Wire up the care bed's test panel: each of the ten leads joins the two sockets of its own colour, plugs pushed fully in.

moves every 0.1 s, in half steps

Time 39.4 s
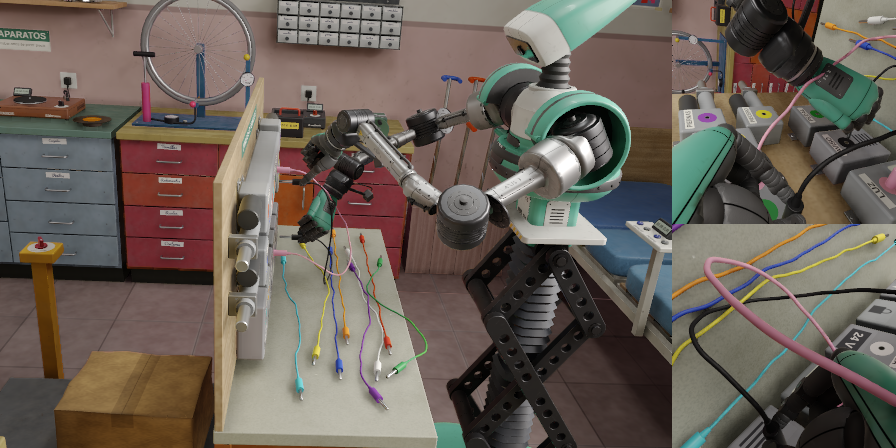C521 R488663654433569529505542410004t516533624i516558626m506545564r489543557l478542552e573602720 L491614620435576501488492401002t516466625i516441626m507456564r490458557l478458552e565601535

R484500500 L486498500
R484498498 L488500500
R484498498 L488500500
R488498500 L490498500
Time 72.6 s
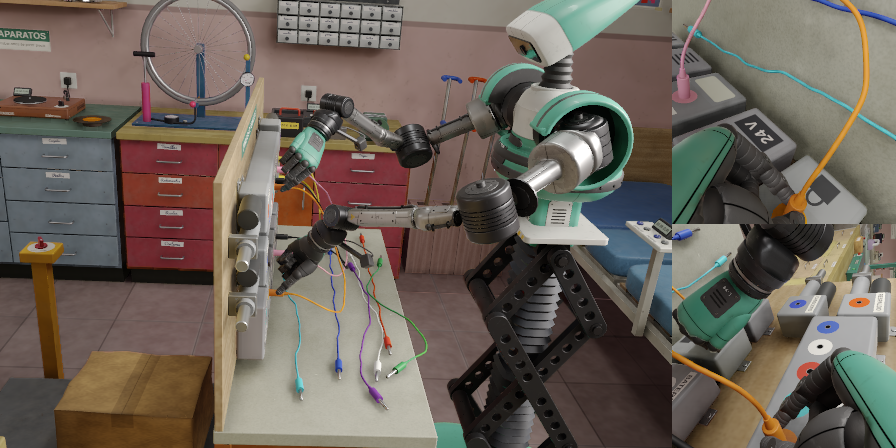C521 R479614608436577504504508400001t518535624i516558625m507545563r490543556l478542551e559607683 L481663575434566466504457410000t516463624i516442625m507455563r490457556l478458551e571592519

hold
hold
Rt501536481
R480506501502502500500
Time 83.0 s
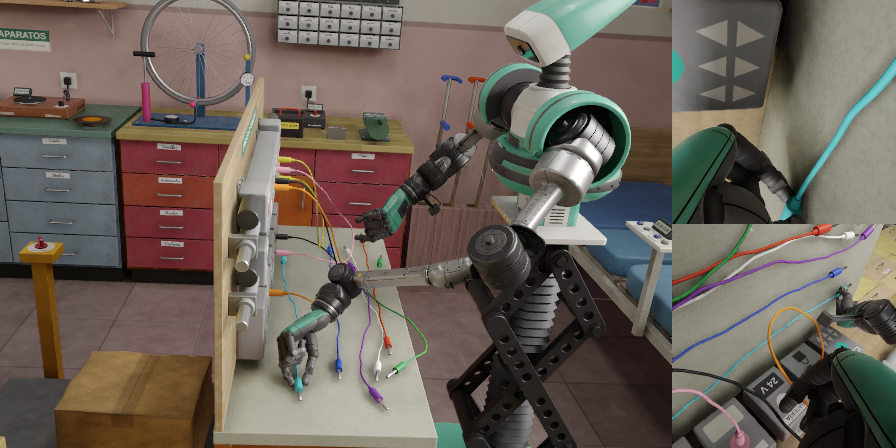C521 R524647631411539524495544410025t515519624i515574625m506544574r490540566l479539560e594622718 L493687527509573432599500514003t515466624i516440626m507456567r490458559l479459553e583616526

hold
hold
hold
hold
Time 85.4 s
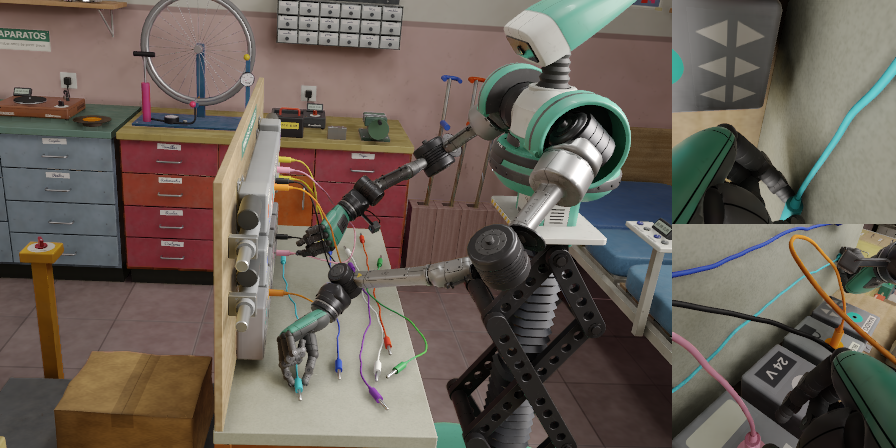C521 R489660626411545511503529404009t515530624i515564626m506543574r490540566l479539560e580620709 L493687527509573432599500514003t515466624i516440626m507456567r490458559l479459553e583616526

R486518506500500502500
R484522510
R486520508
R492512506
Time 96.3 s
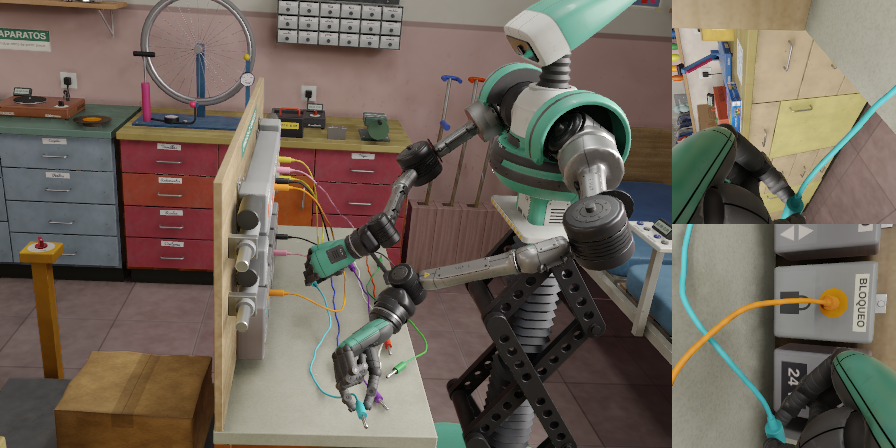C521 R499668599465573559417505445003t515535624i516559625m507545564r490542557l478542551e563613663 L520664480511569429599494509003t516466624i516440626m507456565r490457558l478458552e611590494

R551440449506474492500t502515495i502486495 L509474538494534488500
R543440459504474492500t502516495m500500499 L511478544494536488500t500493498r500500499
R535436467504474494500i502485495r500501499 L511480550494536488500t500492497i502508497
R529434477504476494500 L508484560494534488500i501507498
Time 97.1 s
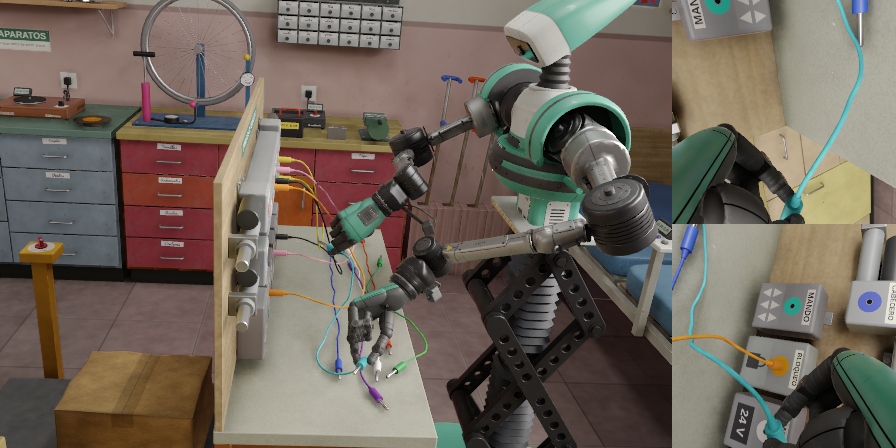C521 R510641589451573548442514420003t515535624i516560626m507545563r490543556l478542551e557605669 L523658505483562424589477461002t515465624i515440626m507456565r490457557l478458552e617582492

R502426504502478498500r500500501e481466525 L510498584494534490500
R502428506502478498500i501493498 L509500586494536488500
R500426508502478498500l501500501 L510498584494536488500
R498424508502478498500 L508496582494534490500
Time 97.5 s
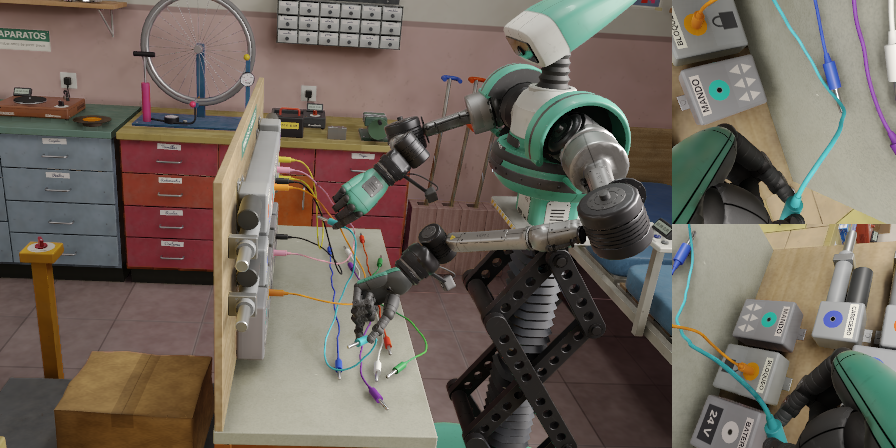C521 R510625590445573540456515412003t515535624i515560626m507545564r490543557l478542552e554598674 L525657522469561427574468441003t515465624i515440626m507456565r490457557l478458552e616584492

R498426506502478498500 L508498582494534490500
R498430506502478498500 L506500582492536490500e480518507
R496434508502478498500 L500500576492536490500e476518509
R490442510500476498500 L490500568494536490500e476518509
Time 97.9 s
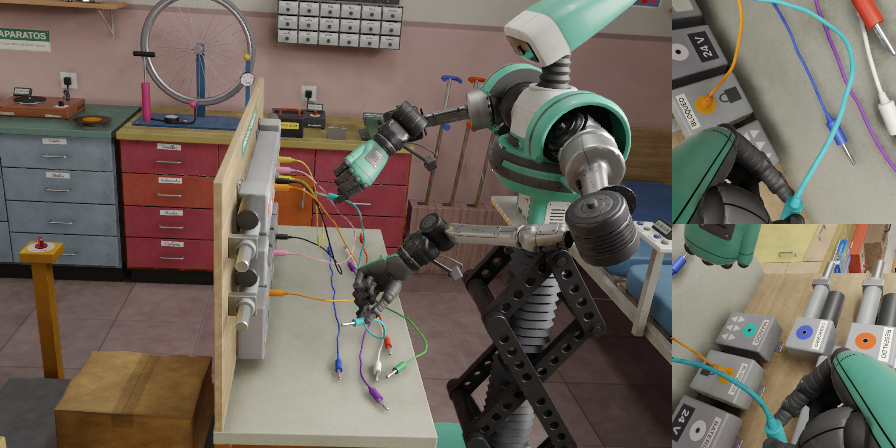C521 R509611591439573532471517406003t515535624i515560626m507545564r490543557l479542552e552592678 L525657539455560434555460427002t515465624i515440626m507456565r490457557l478458552e612588494

R486454512496476498500e501494526 L480504561496536488500t500492498i501509498e472522511
R478470511494474500500e505506530 L466506551496534488500m500500499e468522515
R472486513492472500500 L453510539496534490500t501491497i502511496l501500499
R463502517490472500500i501492498 L437514524496536490500t501489497i502512496
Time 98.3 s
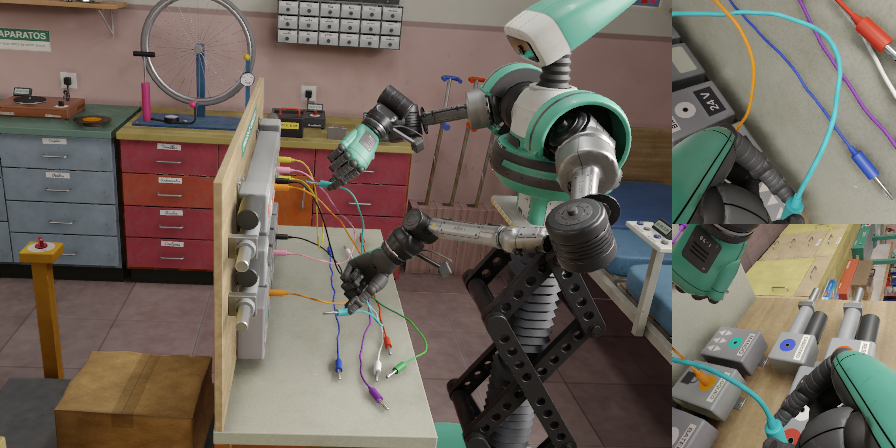C521 R504606593435574516490513401003t515535624i515560626m507545564r490543557l479542552e552592685 L517659549444562444532454417002t515466624i516441626m507456564r490457557l478458552e605592497

R457516519486470498500 L424516512496536490500t501487496i502513495m500499499r500499499l500500499
R451526519486470500500t501510497i501491497 L416516504498534492500t501485495i502514495
R453532519486472500500t501511496i502489496r500500499l500500499 L418514502498530494500t502484494i503515494
R462526515488478500500t501513496i502488496m500500499 L434512500498524494500
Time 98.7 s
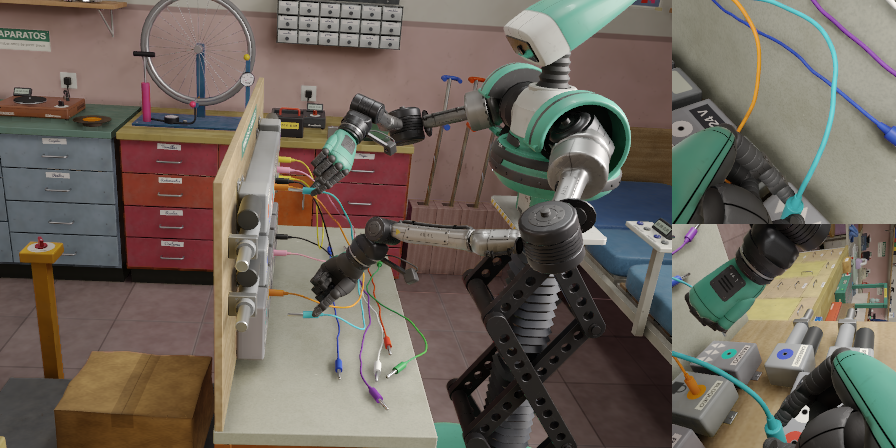C521 R495611596434575496510503401003t515535624i516560625m507545564r490543557l478542551e556596693 L499662551437564457510451413002t515465624i516441626m507455563r490457556l478458551e596596502

R474518511490484500500t501514495i502487495 L452508499498518496500
R488508506t502513496i502488496 L476502497t501487496i502513496
Rt501508498i501493498 L494500500500504500500t500492498i500509498m500500499
Rt501507498i501494498m500500501 Lt500494498i500507498m500501500
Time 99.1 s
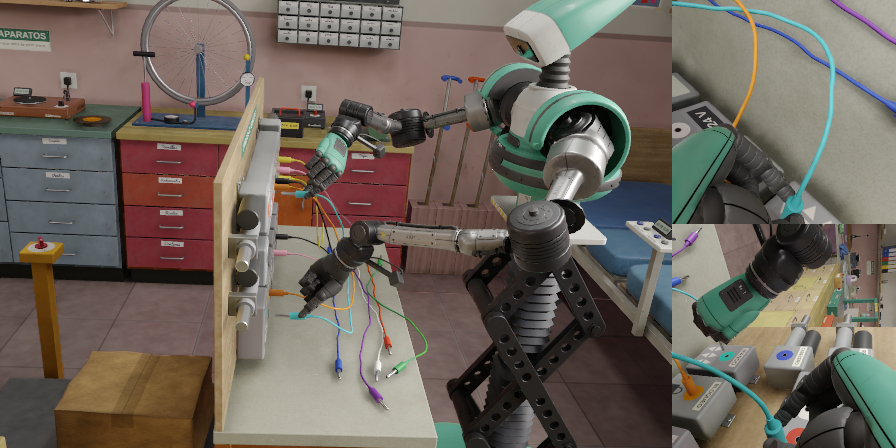C521 R492613597435575490515500401003t515535624i516560625m507545563r490543556l478542551e557597695 L495663551435565460503450413003t515465624i516440626m507455563r490457556l478458551e591597504

Rl500500501 Lr500501500
Lm499501501
R500500500r500500501 Lt501493498r500501501l501500501
L500498500
hold
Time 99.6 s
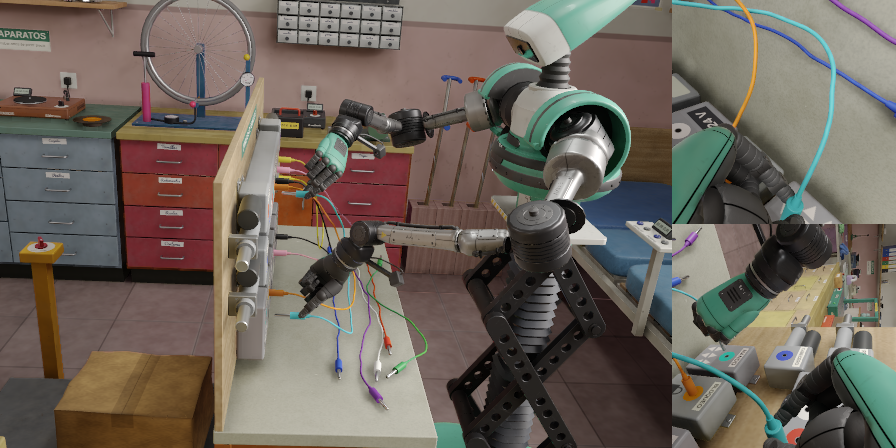C521 R492613597435575490515500401003t515535624i516560625m507545564r490543557l478542552e557597695 L495663551435565460503450413003t515466624i516440626m506456564r490458557l478459552e591597504

hold
hold
R492500502500502498500 L494500496500504500500
R486502504500504494500 L490502492500506500500
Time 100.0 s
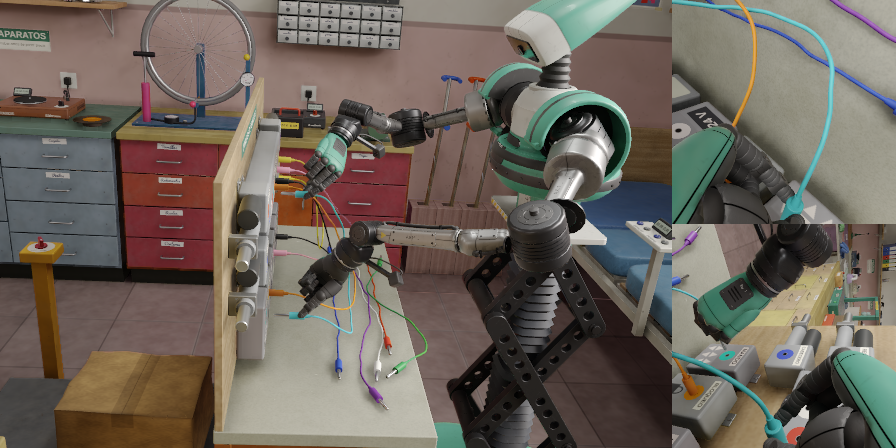C521 R491613597435576491515500401003t515535624i516560625m507545564r490543557l478542552e557597694 L494663550434565462502450413003t515466624i516440626m506456564r490458557l479458552e591597504

R482502503500504494500 L486502492
R482500501500504496500 L484500496500502498500
R484498502 L484498498
R484500500 L484498500500502500500
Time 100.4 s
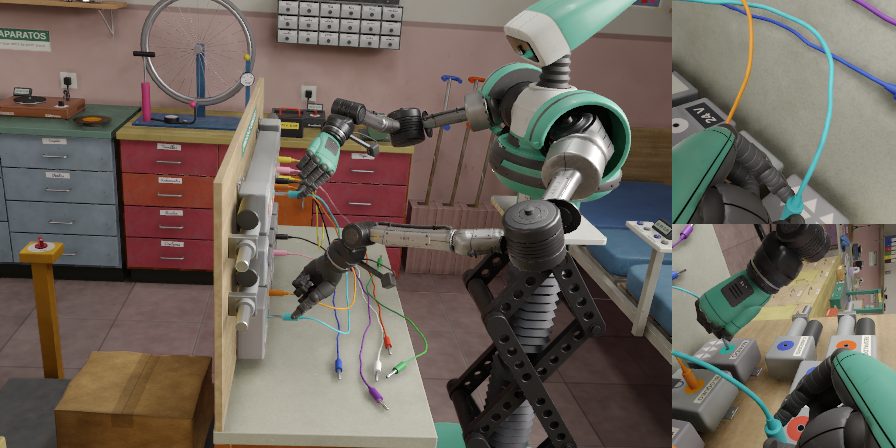C521 R488613597437578492512500401003t515535624i516560625m507545564r490543557l478542552e556596693 L491664549434565463500450413003t515466624i516440626m506456564r490458557l479458552e590597505

R484500500 L486500500
R486500500 L486500500
hold
hold
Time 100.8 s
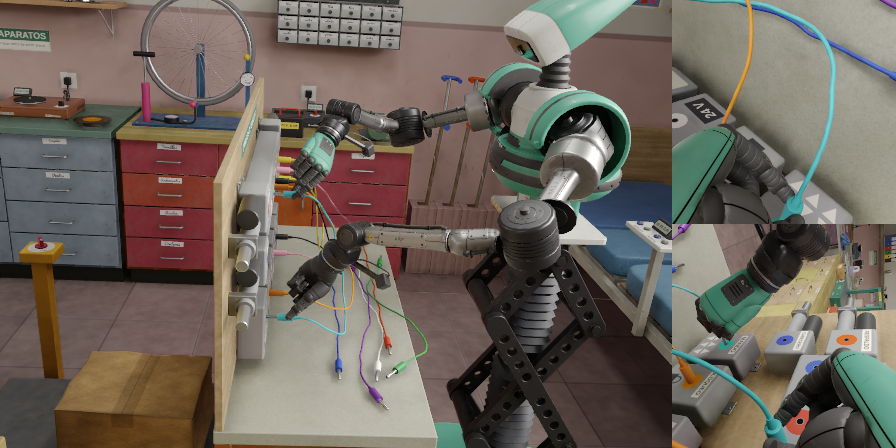C521 R485614597437577492512500401003t515535624i516560625m507545564r490543557l478542552e555596691 L488664549434565463500450413003t515466624i516440626m506456564r490458557l479458552e588597507

hold
hold
L500498500
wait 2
L500498500
R500498500
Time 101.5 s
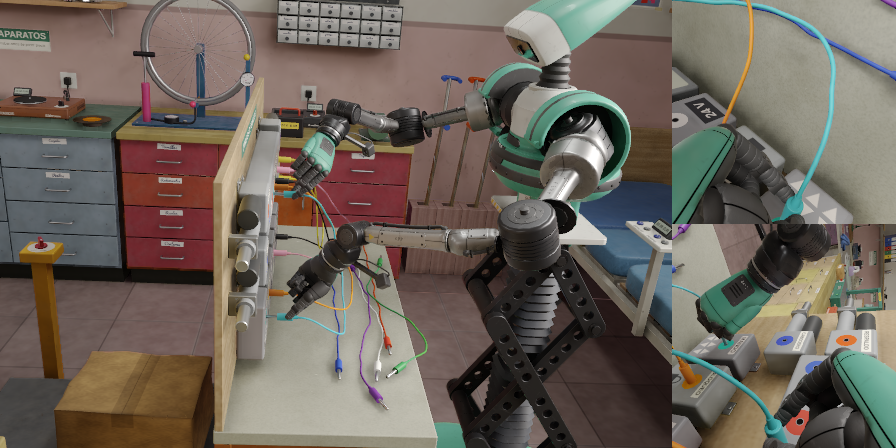C521 R485614597437577492512500401003t515535624i516560625m507545564r490543557l478542552e555596691 L488664549434565463500450413003t515466624i516440626m506456564r490458557l479458552e588597507

hold
hold
R490500500 L490498500
R480500499t502512496i501489497m499499501 L480500499t501488496i502512496m500500501
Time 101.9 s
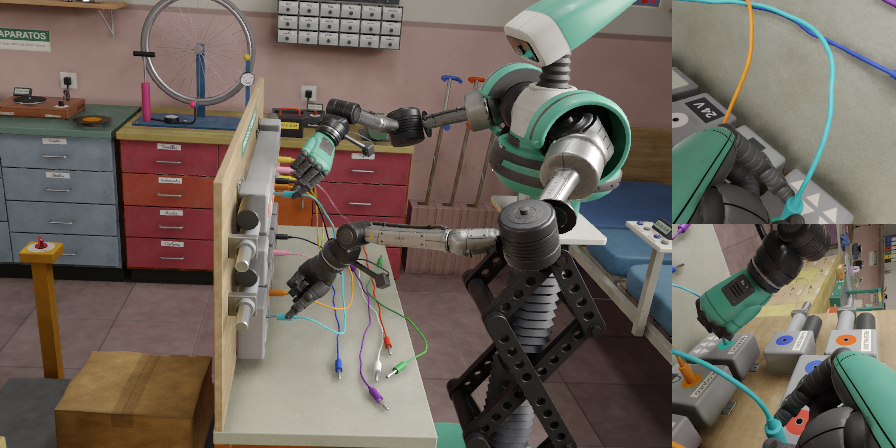C521 R485614597437577492512500401003t515535624i516560625m507545564r490543557l478542552e555596691 L488663549434565463500450413003t515466624i516441626m506456564r490458557l479458552e587597507

R474500499t503518493i503484494 L474500499t501482494i503518494
R470500501t501520492i503481493m499500500r500500499 L472500499t502478491i504521491m500499500r499499499
R468502501t500523491i504477491m500501499l500500499 L470500497t502475490i505525489m500499499l500500499
R468502501t500526489i505474489 L468500497t502472487i505528486
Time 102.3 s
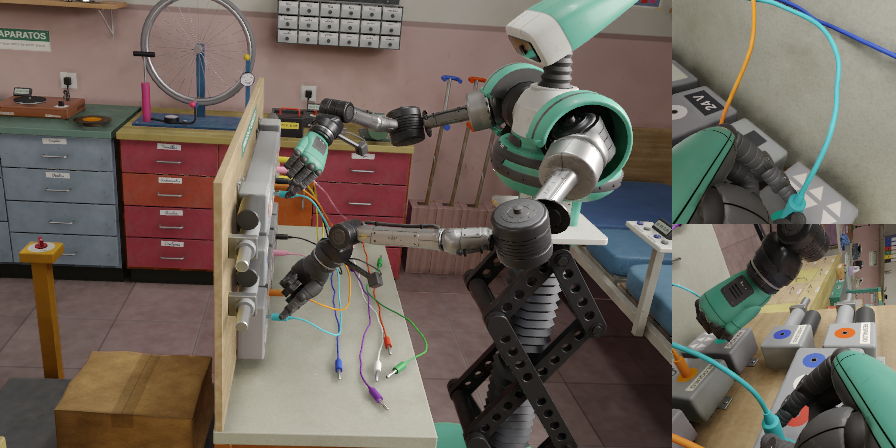C521 R481613597438578492513500401001t519536624i516559625m506545564r490543557l478542552e554595688 L484664549434566463500450413001t517464624i517441626m506455564r490457557l478458552e585598509

R466504501t499529487i505471486 L468502495t502469485i505532483r500500499
R464506501t498532484i505467483m500500499 L468502495t502466482i507534481
Rt498535481i507466481 Lt503464481i508536480
R482520501t502527485i506472483 Lm500500499
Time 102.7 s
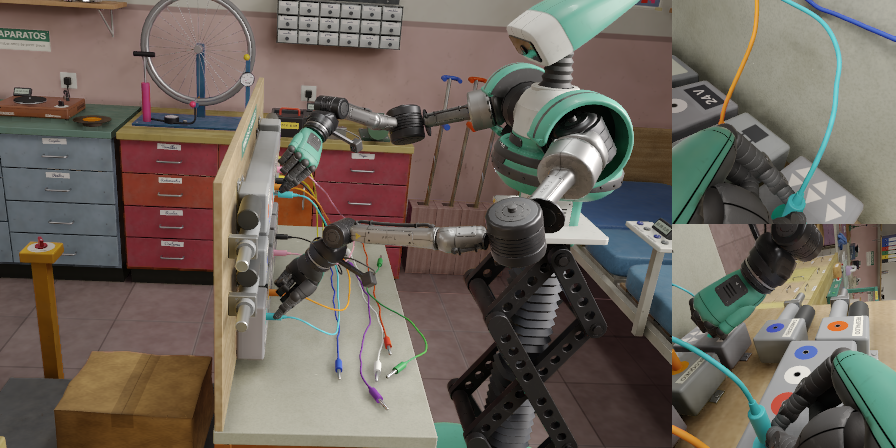C521 R478611597437577491513499401000t516543622i517553624m506545563r490543556l478542551e553593686 L482664549434566463499450413001t517464623i516442625m506455563r490457556l478458551e582599511

Ri506472482 Lt503465482i507536479
Rt503523487i505475485 L480502495
Rt503520491i505477488m500500501
R486520502t501512495i503485493m500500502r500499502l501500501
R488520502t500498500i500499499m500499507r500497504l501499503
R490520502t499487503i498510502r500499505l501497506
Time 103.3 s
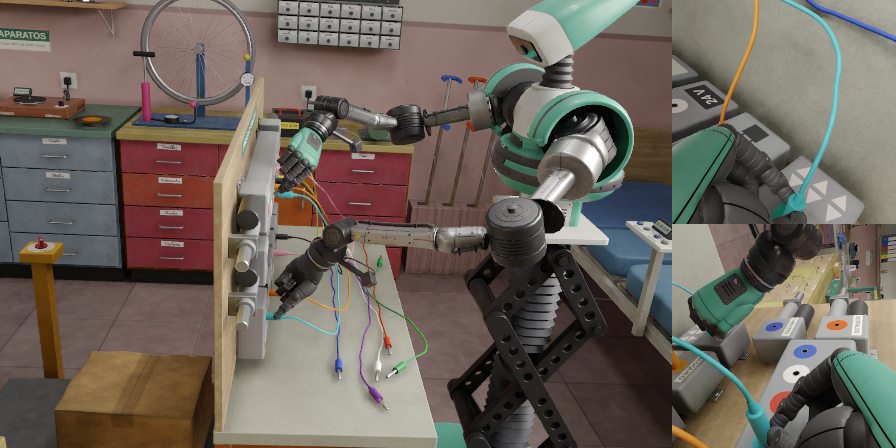C521 R478611597436577491513499401000t516543622i519553624m506545565r490541558l478541552e553593686 L482664549434566463499450413001t518464624i517442625m506455562r490457556l478459551e582599511

R494522504t499485503i497512502m500500506r500499504l501498507
Rt499486503i497512502m500501504
R494508500t500493501i498507501m500500502r500500502
Rt500499500i499501500m500500502r500500502l500500501
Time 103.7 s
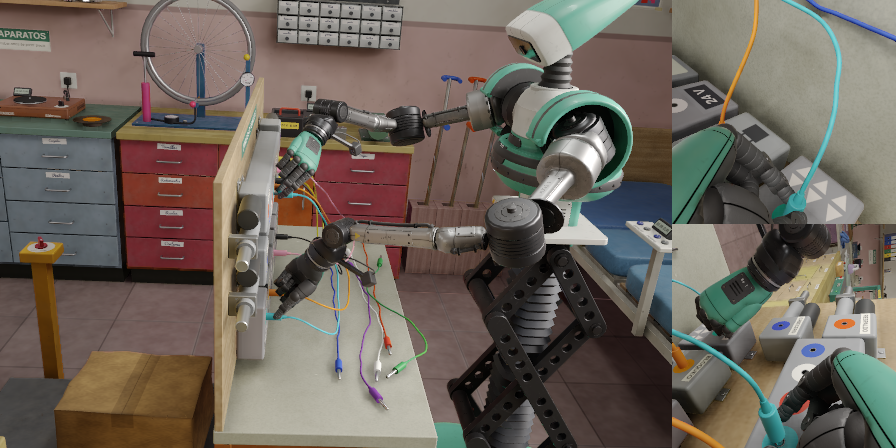C521 R478613597437577492512500401013t515528625i515566626m506545572r490541563l479539559e554594687 L482663549434566463499450413001t518464624i517442625m506455562r490457556l478459551e582599511

R496502498500500502500i500498500r500500502
R502506498500502508500t500502500r500500502
R510510500499504518500m500499501r500500502
R520514501499506526500
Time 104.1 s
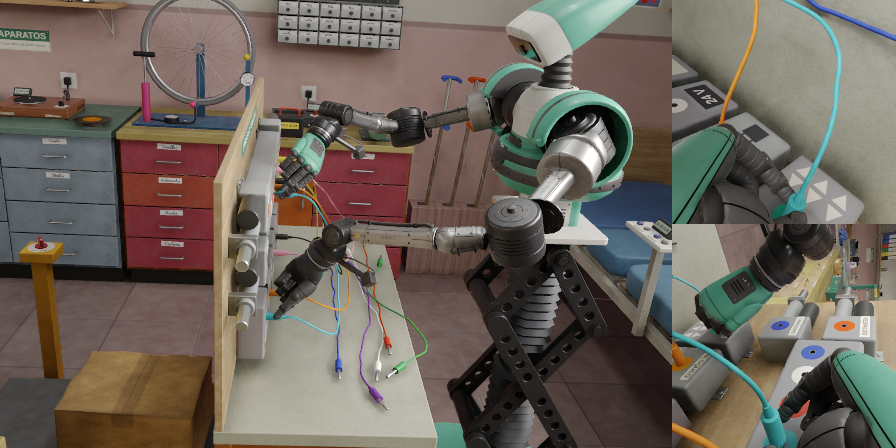C521 R479614597432573493511500401011t515529625i515565626m506544573r490541565l479539559e555596689 L482663549434566463499450413001t518464624i517442625m506455562r490457556l478459551e582599511

R524516499497508534500m500499501
R526516497497508536500
R526516497497508536500
R520512497497506528500
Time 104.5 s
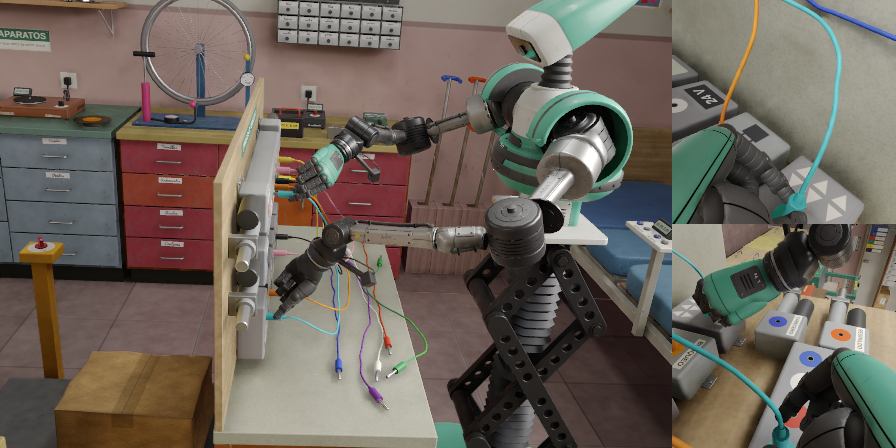C521 R485616597416554496505501400010t515529625i515564626m506543574r490540566l479539559e560604695 L482663549434566463499450413001t518464624i517442625m506455562r490457556l478459551e582599511

R510510498497504520500
R500506498
hold
hold
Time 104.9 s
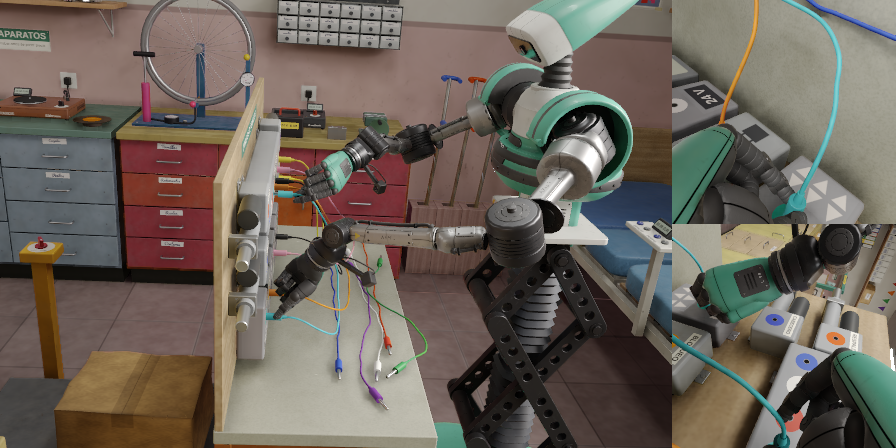C521 R487616597411546497503500400010t515529625i515564626m506543574r490540566l479539559e563608696 L482663549434566463499450413001t518464624i517442625m506455562r490457556l478459551e582599511

hold
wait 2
R490504500
R488506500
hold
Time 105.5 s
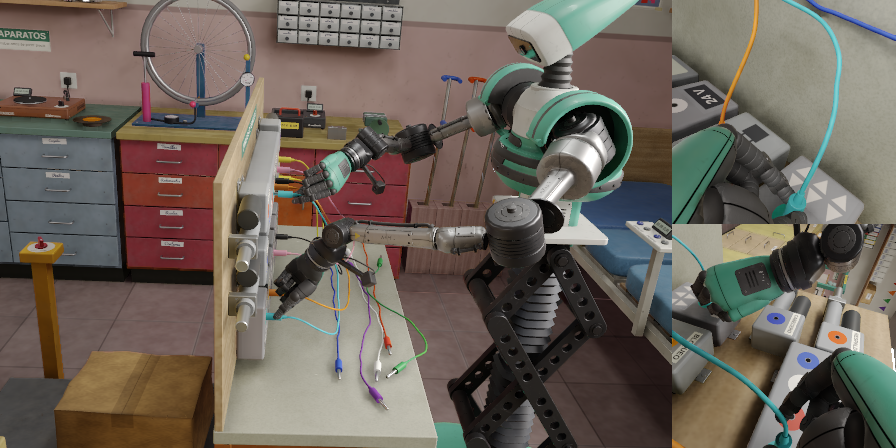C521 R486617597411546497503500400010t515529625i515564626m506543574r490540566l479539559e563608696 L482663549434566463499450413001t518464624i517442625m506455562r490457556l478459551e582599511

R492504498
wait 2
R494500500t500504500i501495500
R494496500t500506500i501493500
R494492500t500506500i501493500
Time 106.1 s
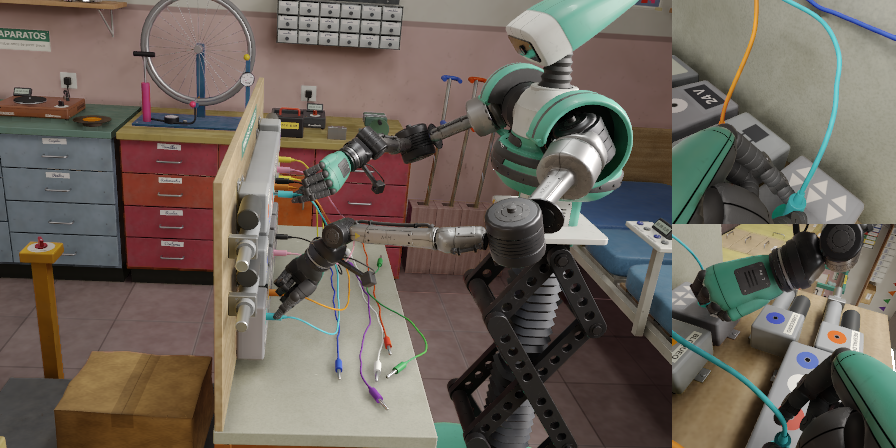C521 R486616597411546497503500400005t515532625i516561626m506543574r490540566l479539559e563608696 L482663549434566463499450413001t518464624i517442625m506455562r490457556l478459551e582599511

R494492498t500502499i500497499
R490494498t501506498i501493498m500500499r500500499l500500499
R484498500t500502500i500499500m499500500r500499500l500500501
R480502499t500499500
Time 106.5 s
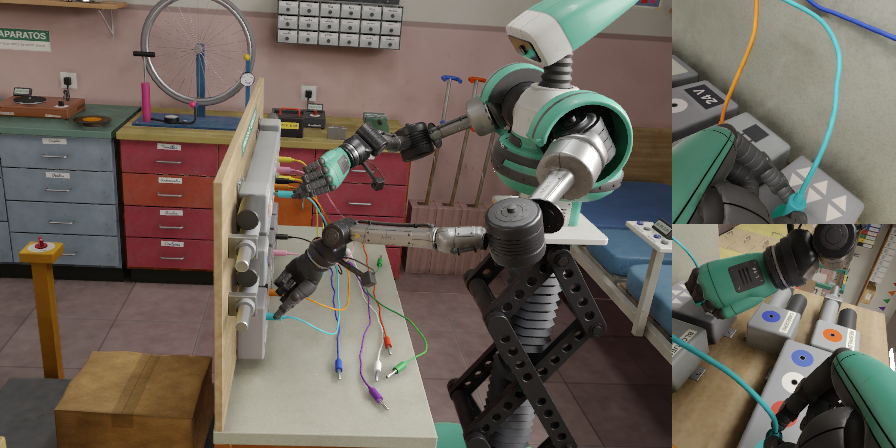C521 R486614597411546497503500400000t516536624i516556625m506543574r490540565l479539559e562607695 L482663549434566463499450413001t518464624i517442625m506455562r490457556l478459551e582599511

R474502499t500504499i501496499m500500499r500500499l500500499
R466504499502502500500t499505498i501494497m501500497r500500497l501500497
R464506501i501495498
R466506501m500500497r500500497l501501497
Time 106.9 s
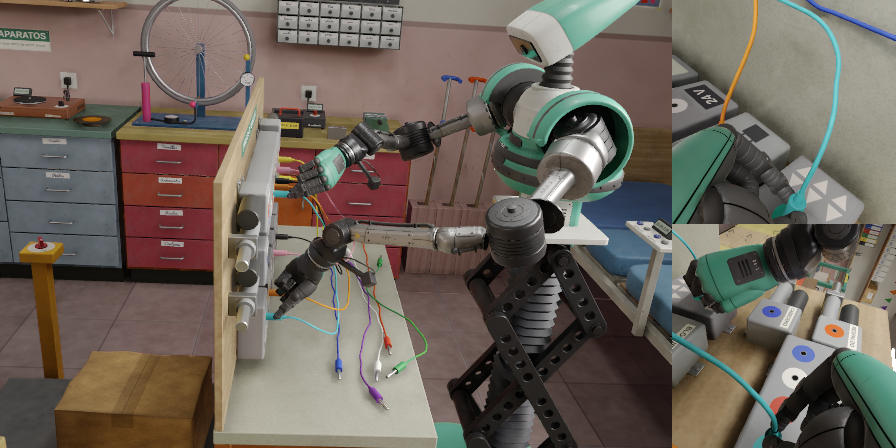C521 R483614597411546498503501400000t517536624i517555625m507543571r490540563l479539557e561606694 L482663549434566463499450413001t518464624i517442625m506455562r490457556l478459551e582599511

R468506503m500500497r500500497
R464506503
R460508505m500500497r500501498l500500498
R456510505
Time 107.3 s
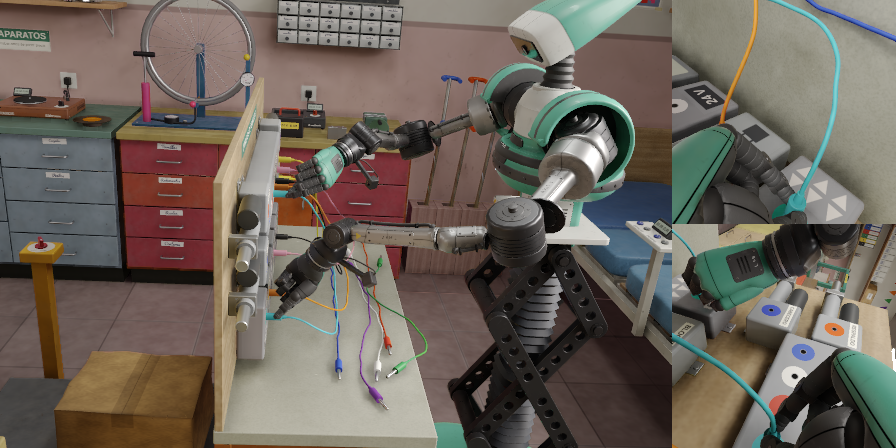C521 R482614596411546497503501400000t518535624i517554625m507543568r490540561l479540555e560605693 L482663549434565463499450413001t518464624i517442625m506455562r490457556l478459551e582599512

R458510507
Rt497506499m500501498r499501499l500501499
R458512507
hold
hold
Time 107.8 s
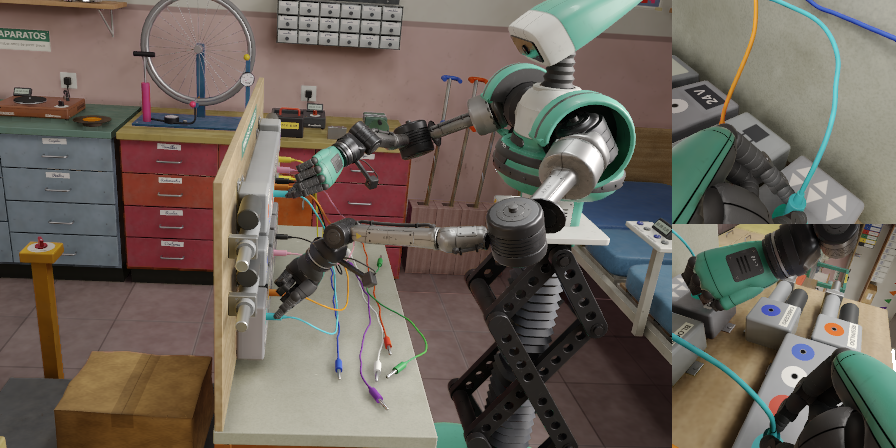C521 R482614596411546497503500400000t519535624i517554624m506545565r490541559l478541553e560605693 L482663549434565463499450413001t518464624i517442625m506455562r490457556l478459551e582599512

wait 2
R470512507t498505499i500497499 L482502495t501475489i504527487
R482512507t499501500i500499500 L486504496t500492498i501508498
R490512508t500499500i500501500 Lt500501500i500499500
R498510508t501498500 L490504496i499499500
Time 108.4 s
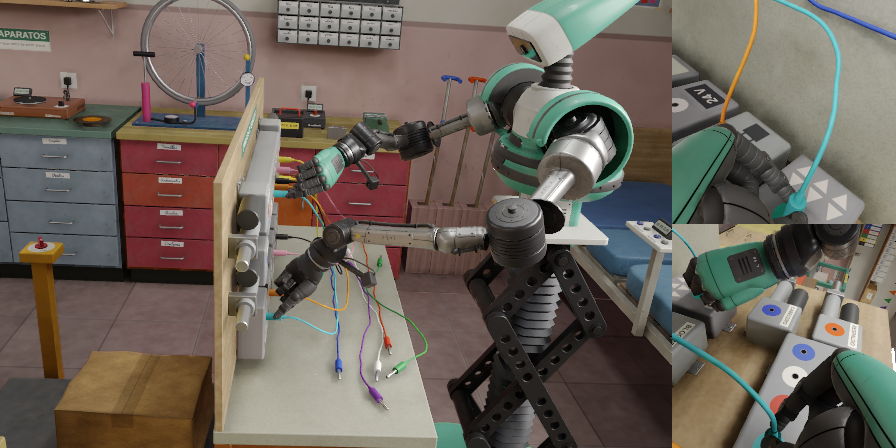C521 R483614597411546498503501400000t518535624i517555625m506545565r490541559l478541553e561606694 L481663549434565463500450413003t518465624i517440626m506455562r490457556l478459551e582599511

R500510506t501497500i500501500 L494504496t500502500i500499500
R506502504t500496500i500501500 L502500498t500502500i500499500
R520488505t499493500i499508500m500500502r500500501l500499501 L518484507t499507500i499495499m500500502r500501502l500501501
R536474505t498493501i498511500m500498504r500500503 L536468513t498508500i499493499m500501505
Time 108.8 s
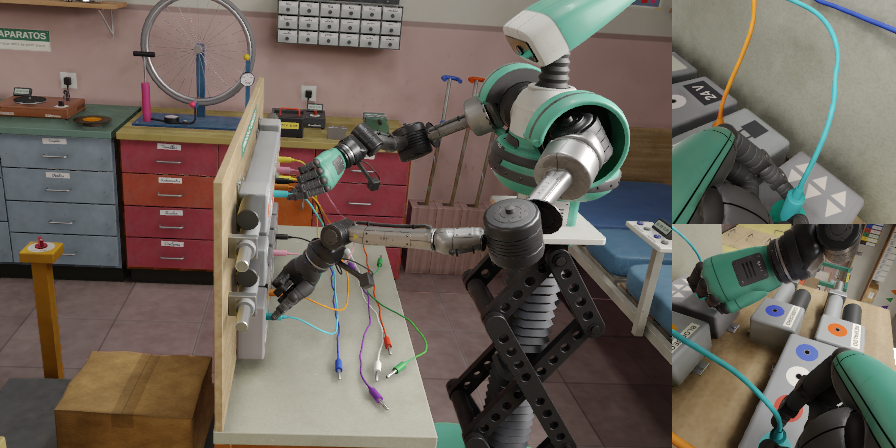C521 R484614598411546498503501400007t518530624i517559625m506545566r490541559l478541554e562607696 L481663549434565463500450413007t518468624i516437626m506455563r490458556l478459551e583598510

R546468513498502500500i498511500m500499504r500500504l500500502 L548458515502498500500i499494499m500503506r500502506l501502505e527476469
R547470529496506500500t498498500i499505500m500500502l500500502 L556458516502494502500t498503500i499497500m500500505r500501504l501501504
R542482557494514498500t498499500m500500502r500500502 L560464514504488504500m500499504
R536492585492522496500m500500502r500500502l500500502 L564472510508482504500i500501500m500499504r500500502l500500502
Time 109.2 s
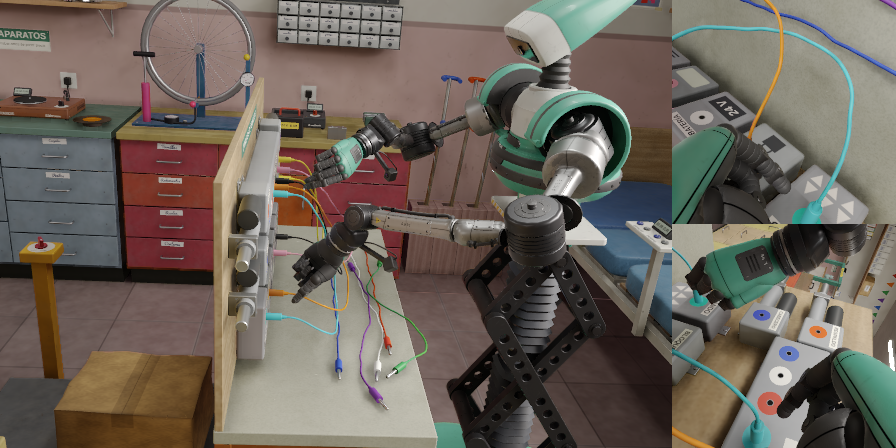C521 R494609604411546501498498400016t516526624i515569625m507544570r490541563l478540556e565608702 L493655552434565461504452413016t516474624i515431625m506456569r490459561l479460556e590594504

R531498599492526496500m500500502r500500502 L566476508510480506500m500500502r500500502
R531500603492526496500m500500502l501500502 L568476508510478506500i500501500m500500502r500500502l500500502
R533500603490526496500m500500502r500499501 L566476506510478506500m500500502r500500502
R533504603490528496500m500500502r500499501 L564480506510478506500r500500502l501500502
